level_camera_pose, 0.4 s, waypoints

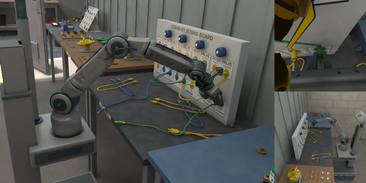R 404 500 1154, 59 76 28, 41 2 -91, 14. Base. Camera 604, 2 37 93, 100 -4 0
R601625539559576528541502409014 B500500500

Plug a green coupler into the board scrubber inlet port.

R600625538558577527541501409000 B501500502
